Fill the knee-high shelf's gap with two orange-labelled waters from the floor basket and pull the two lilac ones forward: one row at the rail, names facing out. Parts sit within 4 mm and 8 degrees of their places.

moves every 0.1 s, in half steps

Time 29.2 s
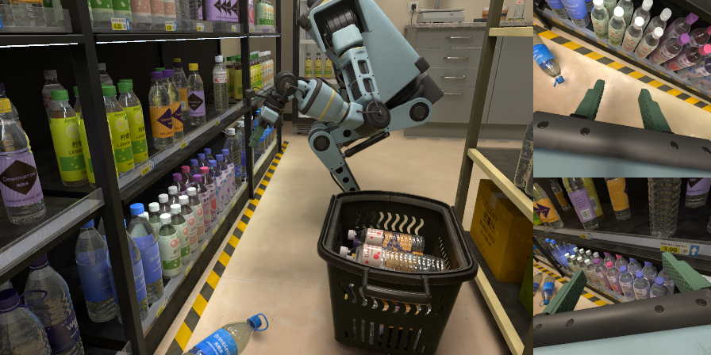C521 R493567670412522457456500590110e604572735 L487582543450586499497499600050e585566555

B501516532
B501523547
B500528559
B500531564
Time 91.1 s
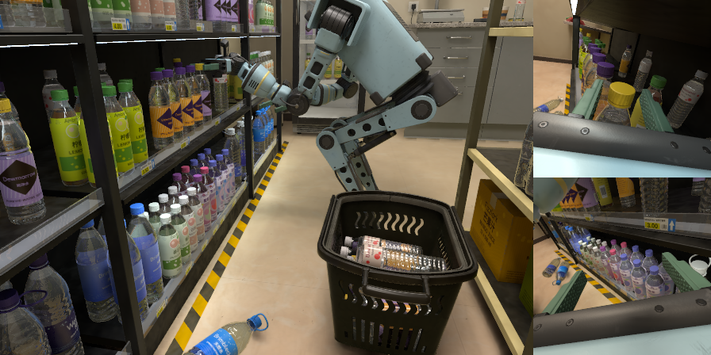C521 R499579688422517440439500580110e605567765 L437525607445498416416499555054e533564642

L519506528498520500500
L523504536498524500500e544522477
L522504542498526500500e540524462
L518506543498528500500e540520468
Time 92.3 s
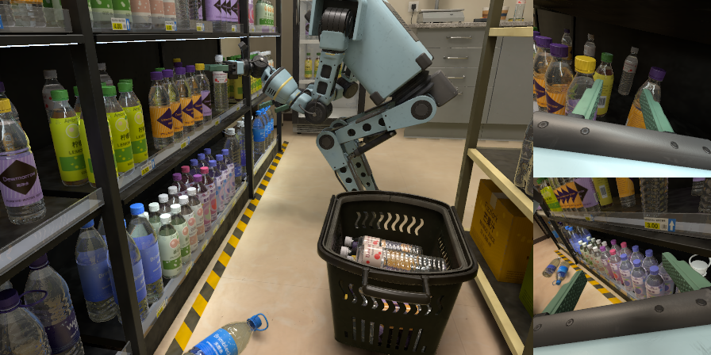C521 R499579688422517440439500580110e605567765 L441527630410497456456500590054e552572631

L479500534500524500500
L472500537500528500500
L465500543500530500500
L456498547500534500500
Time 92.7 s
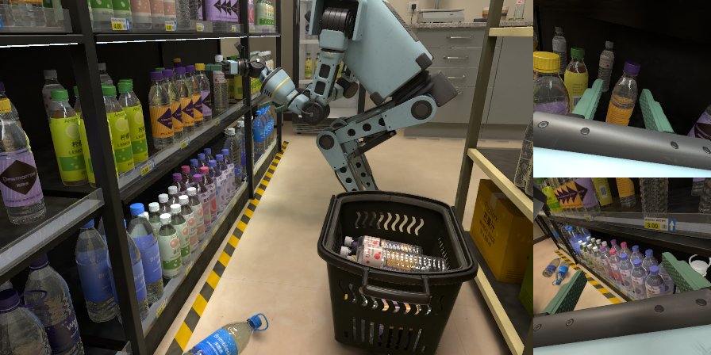C521 R499579688422517440439500580110e605567765 L436527638404496473473500596054e548572626

L450498551500536500500
L451498553500538500500
L451498555500538500500
L454496556502538500500
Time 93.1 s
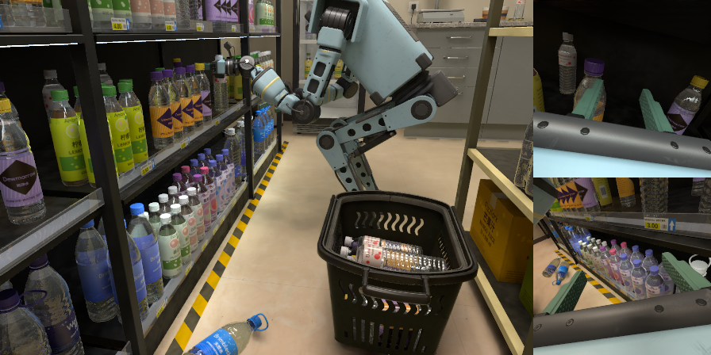C521 R499579688422517440439500580110e605567765 L424527651400496504504500600054e538570617

L455496562502540500500
L459496563500540500500
L462496566500538500500
L465496568500538500500
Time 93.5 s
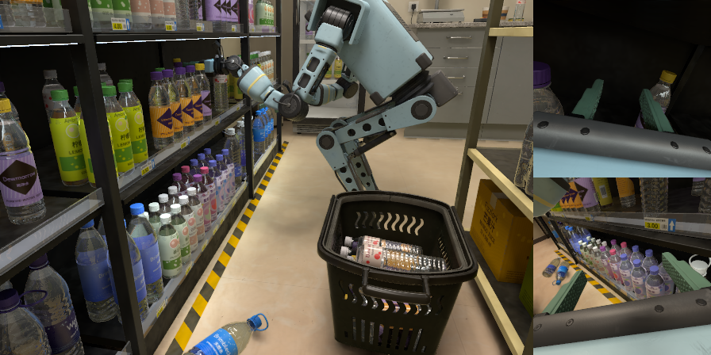C521 R499579688422517440439500580110e605567765 L415526665405496532532500595054e525564607

L467496567500536500500
L472498556500530498500
L480498544500524498500
L488498527500516500500
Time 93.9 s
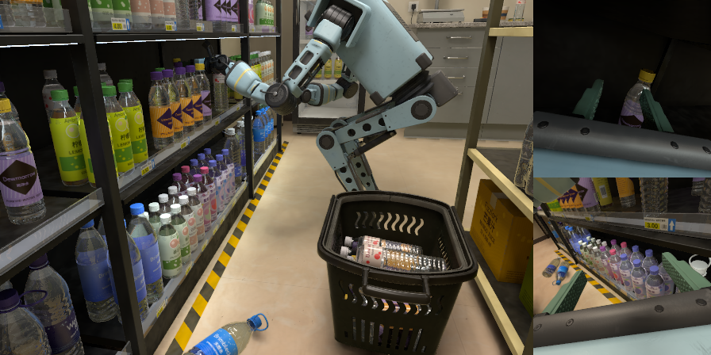C521 R499579688422517440439500580110e605567765 L409525676414497551551500586054e513555601

L495500514
L497500505500502500500
hold
hold
hold
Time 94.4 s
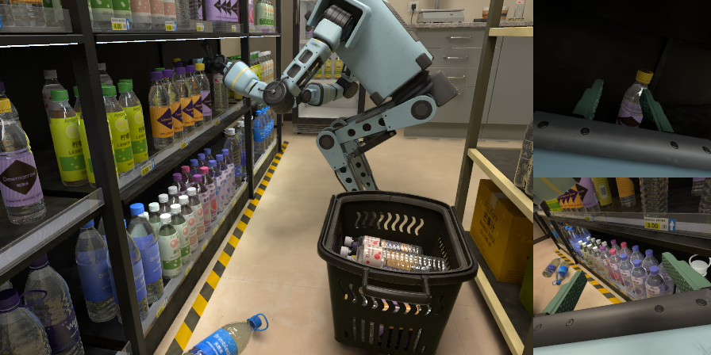C521 R499579688422517440439500580110e605567765 L409525677415496552552500585054e511554600

L497500507500504500500
L493500514500506500500
L486496528500512500500
L481496541500518500500
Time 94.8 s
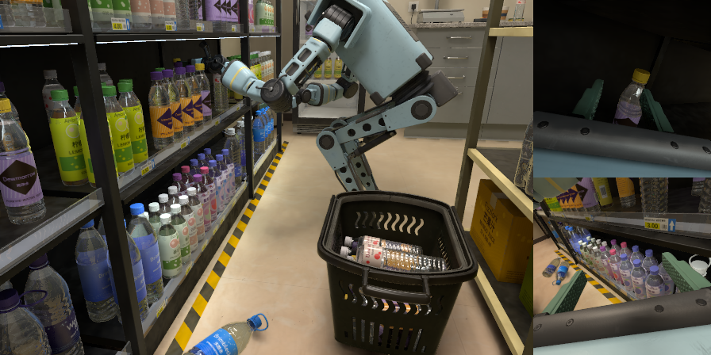C521 R499579688422517440439500580110e605567765 L407525681418496557557500582054e508551599

L475496549500522500500
L472498556500524500500
L470496554500522500500
L471498550500518498500
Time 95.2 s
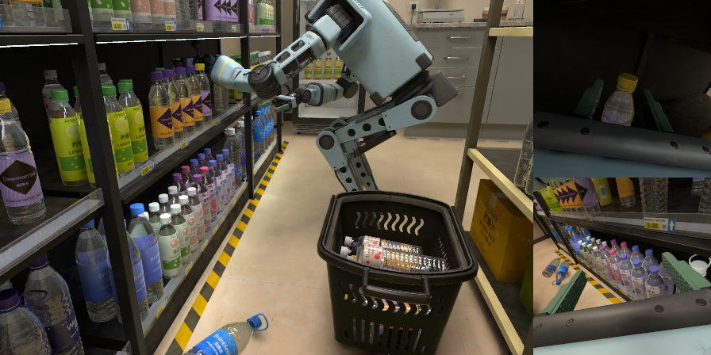C521 R499579688422517440439500580110e605567765 L401524692428496569569500572054e496538600

L472498546500514498500
L472500539500510500500
L479500532500506500500
L485500524500504500460
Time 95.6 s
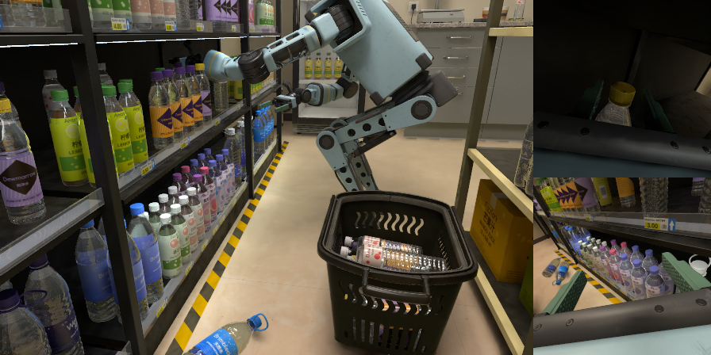C521 R499579688422517440439500580110e605567765 L396524701434496575575500566054e488526606

L493500514500502500460
L497500505500500500460
L500502502500500498467
hold
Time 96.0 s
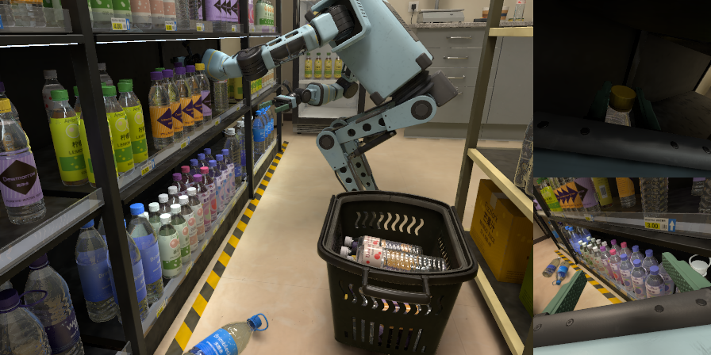C521 R499579688422517440439500580110e605567765 L395524703434496575575500566031e487524608

hold
L500500500
L500498500
L502494500
L505490495
L512488481500496500500
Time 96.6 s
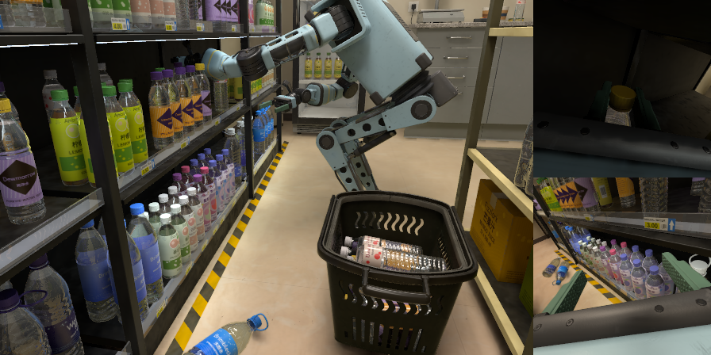C521 R499579688422517440439500580110e605567765 L395523702434497575575500566031e487524607

L522486464500492502500
L533490449500490502500
L539490437500488502500
L541492431500486502500
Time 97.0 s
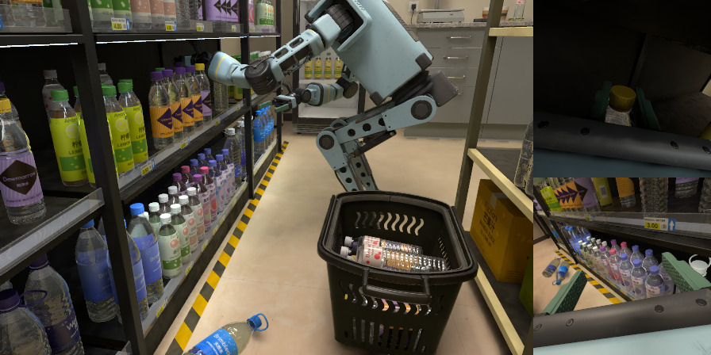C521 R499579688422517440439500580110e605567765 L403522690428497569569500572031e495535598

L542494433500486502500
L542494433500486502500
L540494435502486501500
L540496435502486501500e549532462
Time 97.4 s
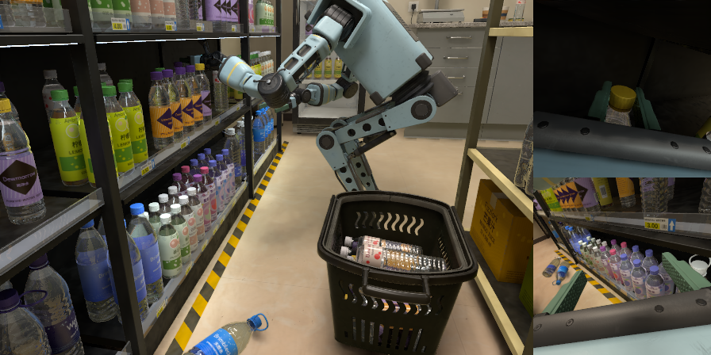C521 R499579688422517440439500580110e605567765 L411522675421497561561500579031e506546590

L542496435500486500500e550528459
L542496435500486500500e551526463
L542496435500486502500
L542496435500488502500
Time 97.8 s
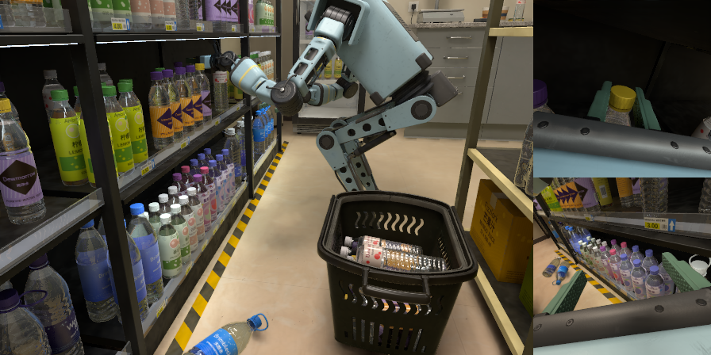C521 R499579688422517440439500580110e605567765 L420522660415497552552500585031e518552581

L542496433500488500500
L540496433500488500500
L538498434500488502500
L538498434500488502500
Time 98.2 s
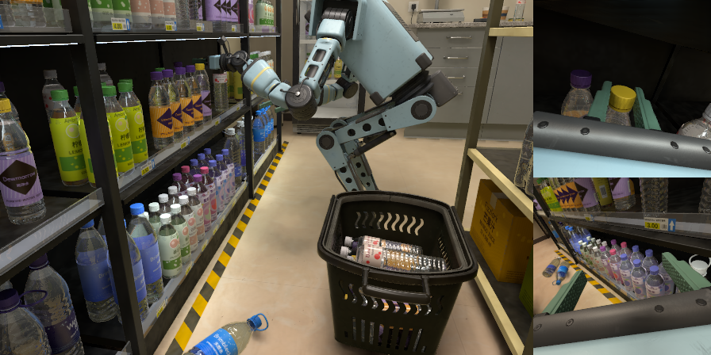C521 R499579688422517440439500580110e605567765 L429522645410497544544500590031e529554573

L538498434500488500500
L534496436500488500500
L530498444500490502500
L523498458502492501500
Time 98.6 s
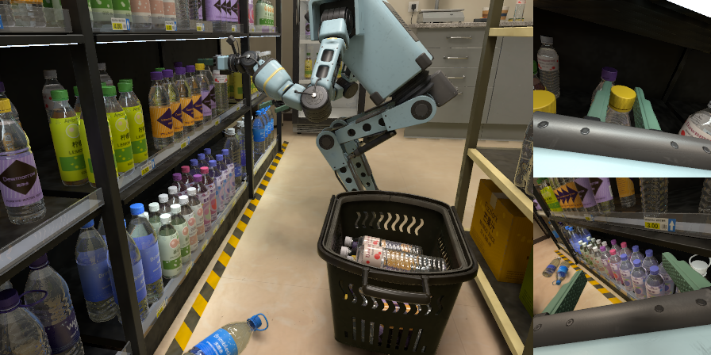C521 R499579688422517440439500580110e605567765 L436522632407497537537500593031e541554566

L514498472502494500500
L507498488
hold
L500498502500500502500
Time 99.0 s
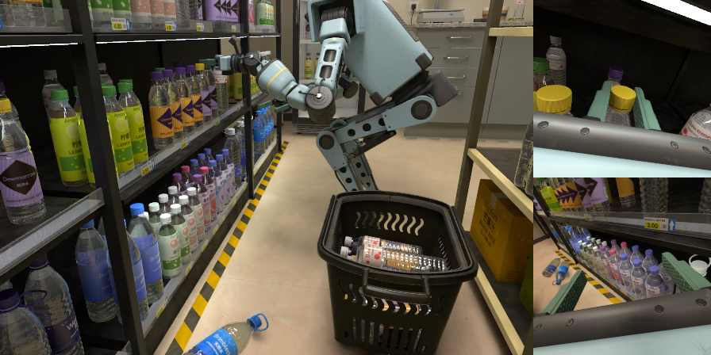C521 R499579688422517440439500580110e605567765 L438522629406497535535500594031e545555565

hold
hold
L500498498
L501498496
L501500494500498500500
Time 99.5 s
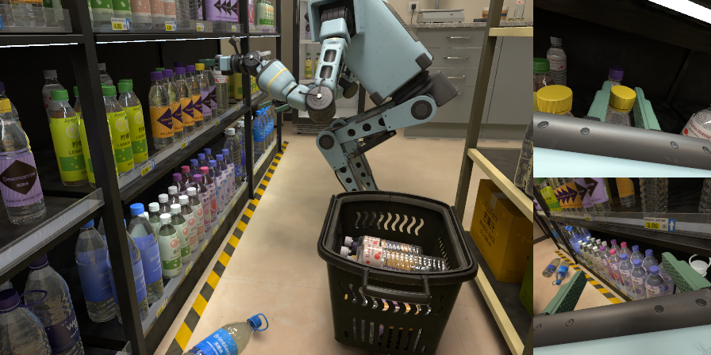C521 R499579688422517440439500580110e605567765 L437522629406497535535500594031e545555565

L501502494502498501500
L500502492502498501500
L500502492
L499500496500498500500
